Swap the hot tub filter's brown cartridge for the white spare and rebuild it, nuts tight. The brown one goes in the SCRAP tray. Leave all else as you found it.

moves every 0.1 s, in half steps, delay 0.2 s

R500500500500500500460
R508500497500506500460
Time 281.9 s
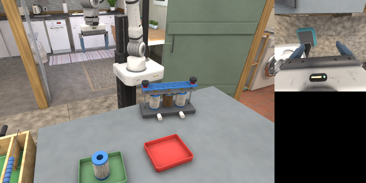C531 R449573468500600500411500454110e492499550

R523502490500514500460
R540504481500532500460
R555506473500554500460
R563508469500576500462
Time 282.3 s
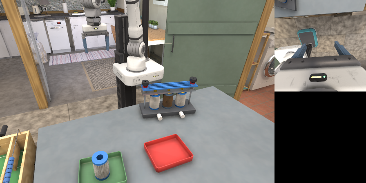C531 R454574466500600500406500465089e493499549

R567510468500592500500
R565508467500602500500
R561506469498604500500
R557506473498604500500
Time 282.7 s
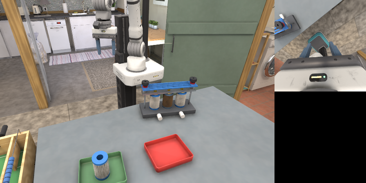C531 R468576459500600500405500530053e495500547

R554508475500606498500
R555508473500606498500
R555506473498604500500
R554506475498604500500
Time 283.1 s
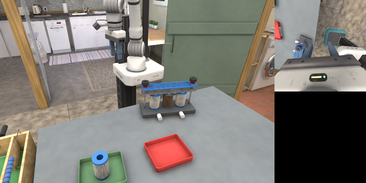C531 R480577453500600500454500589051e497500543

R554508475498604500500
R559510471500604500500
R563512469500604500500
R565516469498598500500
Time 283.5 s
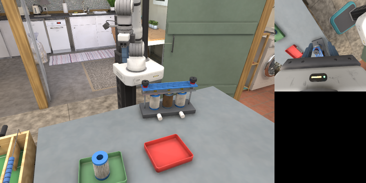C531 R493579447500600500530500595051e499501538

R565518467498586500500
R555522473498566500500
R538526481498542500500
R521524492500520498500
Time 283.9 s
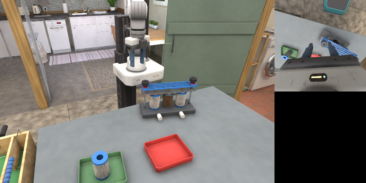C531 R506583441499600500581501559051e502504532

R506518499500508498500
R500512500
R500506500
hold
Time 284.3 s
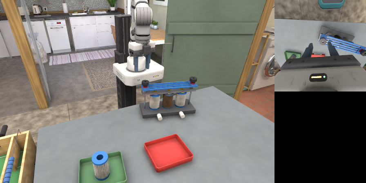C531 R509588440500600500586500551051e503504530

hold
hold
R504514498
R512532495500498500500
R521546490
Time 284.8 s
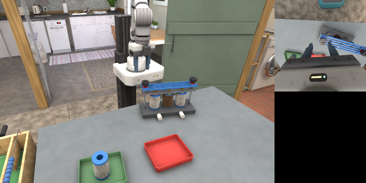C531 R509588439500600500586500551051e503505529

R525552486500498500500
R517552491
R506548497
R502536500
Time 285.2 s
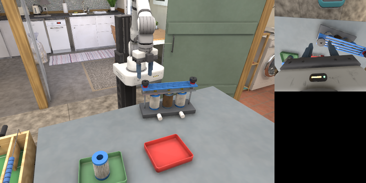C531 R513598437500600500585500552051e505507524

R500524500
R500512502
R500504502
hold
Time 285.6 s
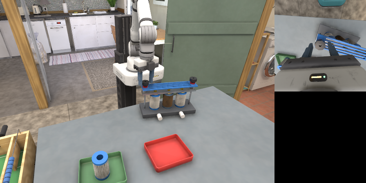C531 R514606437500600500585500552051e505508522

R500500500500500500460
R500500500500500500460
R500500500500500500460
R500498500500500500460
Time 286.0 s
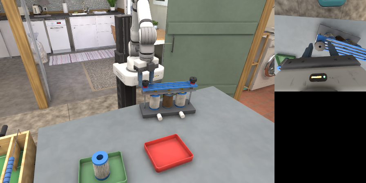C531 R514606437500600500585500552046e505508522

R500498500500500500463
hold
R500498500500492500500
R500498500500454500500
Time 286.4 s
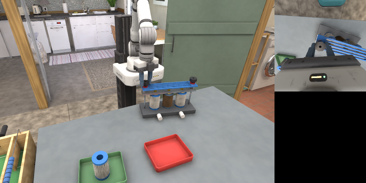C531 R514606437500600500585500552034e505508522

R500498500500414500500
R500498500500396500500
R500498500500394500500
R500498498500392500500
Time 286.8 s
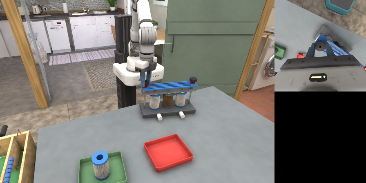C531 R514606437500600500547500588034e505508522

R500498498500392500500
R500498498502392500500
R500498498502392500500
R500498498502392500500
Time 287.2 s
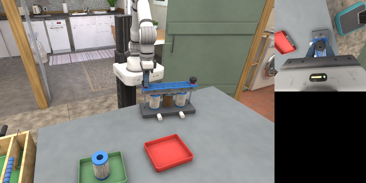C531 R514606438500600500469500595034e505508522

R500498498502392500500
R500498498502392500500
R500498496502392500500
R500498496502392500500
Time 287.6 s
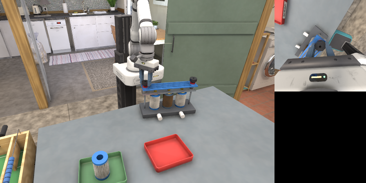C531 R514606438500600500410500543034e505508522

R500500498500392500500
R502500498500394500500
R502500496500394500500
R502498496502392502500
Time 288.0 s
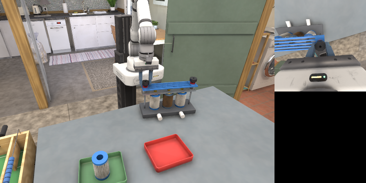C531 R513606438501600500407500464034e505508522

R502498496500392502500
R504498498500392500500
R504498498500392500500
R504498496500392500500
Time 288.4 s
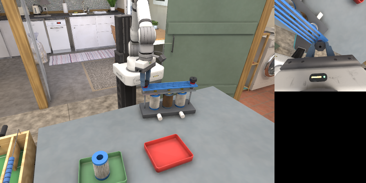C531 R513606438500600500461500408034e505508522

R504498498502392500500
R504498498500392500500
R504498498500394500500
R504498498502394500500
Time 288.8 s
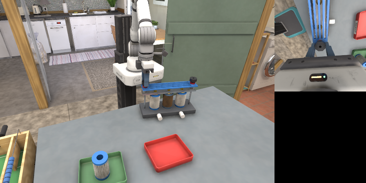C531 R513606437500600500541500409034e505508522

R504498500502392500500
R504498500500392500500
R504498500500400500500
R504498500500436500500
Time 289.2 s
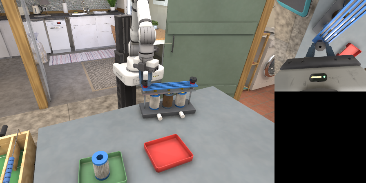C531 R513606437500600500594500466034e505508522

hold
hold
hold
R502498500500500500512
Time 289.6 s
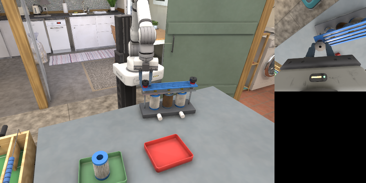C531 R513606437500600500600500494034e505508522

hold
hold
hold
hold
hold
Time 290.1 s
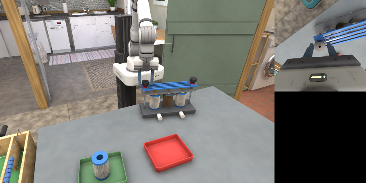C531 R514605437500600500600500494046e505508522

R500500502500526500500
R500500500500572500500
R500500500500604502500
R500500500500612500500
R500500500500614500500
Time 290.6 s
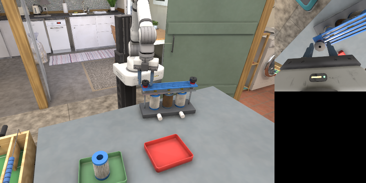C531 R514605437500600500591500460046e505508522

R500500500500614500500
R500500500500614500500
R500500502500614500500
R500498502500614500500
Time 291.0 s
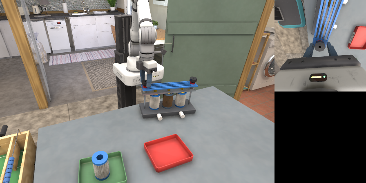C531 R514606437500600500530500404046e505508522

R500498500500614500500
R500500498500614500500
R500500500500614500500
R500500500500614500500
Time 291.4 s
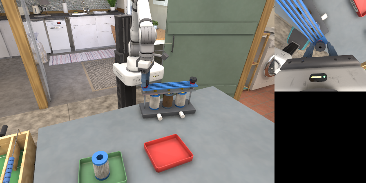C531 R514605437500600500447500415046e505508522

R500500500500612502500
R500500500500612502500
R500500500500614500500
R500500502498614500500
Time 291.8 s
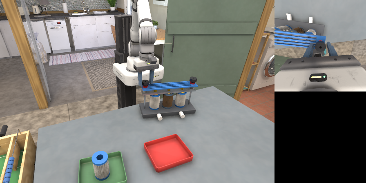C531 R514606437500600500401500484046e505508522

R500500500498614500500
R500498500500614500500
R500498500500614500500
R500500500500614500500
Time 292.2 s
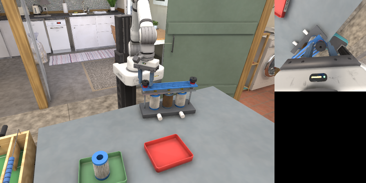C531 R514606437500600500423500564046e505508522

R500500500498614500500
R500500500498588500460
R500500502500542500460
R500500500500510500460
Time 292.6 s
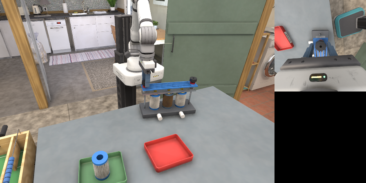C531 R514606437500600500496500600046e505508522

R500500500500500500460
hold
hold
R500500498500474500500
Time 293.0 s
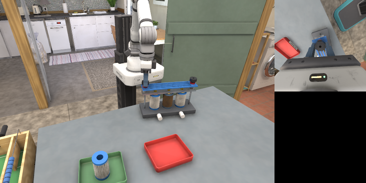C531 R514606437500600500507500600034e505508522

R500500498500428500500
R500498498500396500500
R500498498500386500500
R500498498500386500500
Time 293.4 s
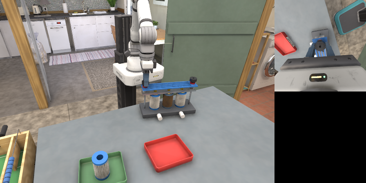C531 R514606438500600500473500596034e505508522

R500498496502386500500
R500498496502384500500
R500500496502384500500
R500500498500384500500
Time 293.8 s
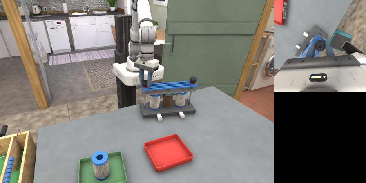C531 R514605438500600500410500543034e505508522

R502500498500384500500
R502500496502384500500
R502500496502386500500
R504500496502386500500
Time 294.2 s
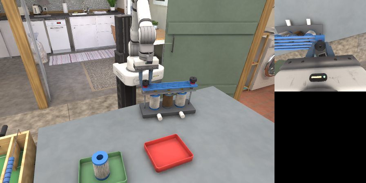C531 R513605438500600499409500460034e505508522

R504500498500384500500
R504500498500384500500
R504500496500384500500
R504498498500384500500
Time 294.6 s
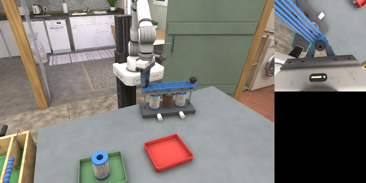C531 R513605438500600500470500404034e505508522

R504498498502384500500
R504498498502384500500
R504498498500384500500
R504498500500386500500
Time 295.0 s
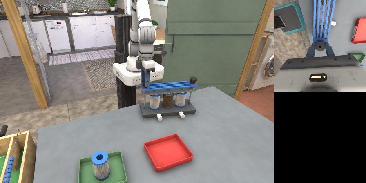C531 R513605437500600500553500415034e505508522

R504500500502386500500
R504500500502410500500
R502500500500454500500
hold
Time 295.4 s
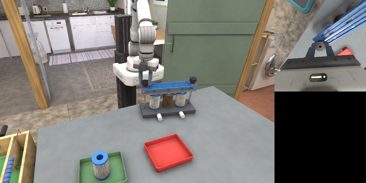C531 R513605437500600500598500482034e505508522

hold
R502500500500500502512
hold
hold
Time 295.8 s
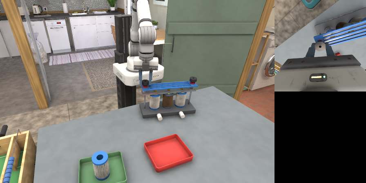C531 R513605437500600500600500493034e505508522

hold
R500498502500508500500
R500498502500548500500
R500500500500590500500
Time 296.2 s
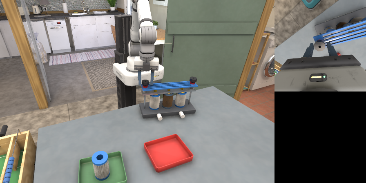C531 R514605437500600500600500492046e505508522

R500500500500608500500
R500500500500612500500
R500500500500614500500
R500500500500614500500
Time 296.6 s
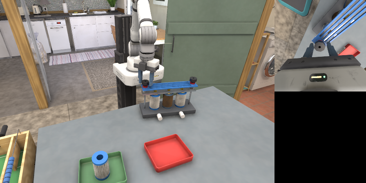C531 R514605437500600500574500433046e505508522

R498500500500614500500
R500498500500614500500
R500500500500614502500
R500500500500614502500
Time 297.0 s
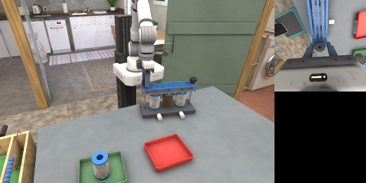C531 R514605437500600500498500400046e505508522

R500500500500614500500
R500500502498614500500
R500500502498614500500
R500498500500614500500
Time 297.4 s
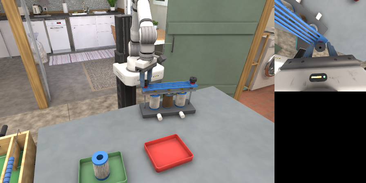C531 R514605437500600500423500436046e505508522

R500498498500614500500
R500500500500614500500
R500500502500614500500
R500500500500614500500
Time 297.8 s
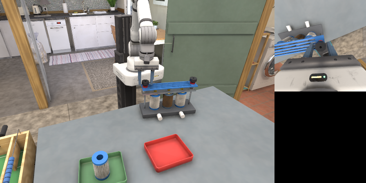C531 R514605437500600500401500517046e505508522

R500500500498612500500
R500500500498612500500
R500498500500614500500
R500500500500606500460
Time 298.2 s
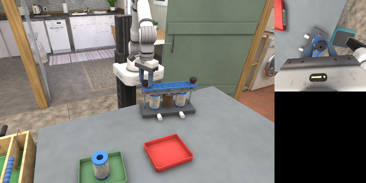C531 R514605437500600500447500585046e505508522

R500500500500566500460
R500500500500524500460
R500500500500504500462
hold
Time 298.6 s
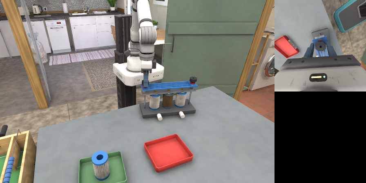C531 R514605437500600500506500600035e505508522

hold
R500500498500492500500
R500500498500452500500
R500500498500408500500
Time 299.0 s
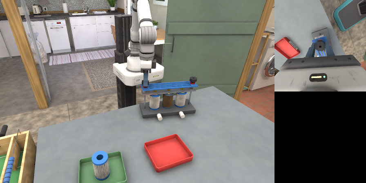C531 R514605438500600500505500600034e505508522

R500500498500388500500
R500500498500384500500
R500500496500384500500
R500500496500384500500
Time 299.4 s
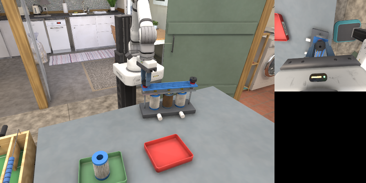C531 R514605438500600500436500576034e505508522

R500500496500384500500
R500500496502384500500
R502500496502384500500
R502500496502384500500
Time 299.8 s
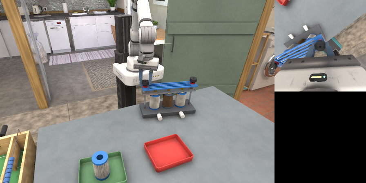C531 R513605438500600500400500501034e505508522

R502500496500384500500
R502500496500384500500
R504500496502384500500
R504500496502384500500
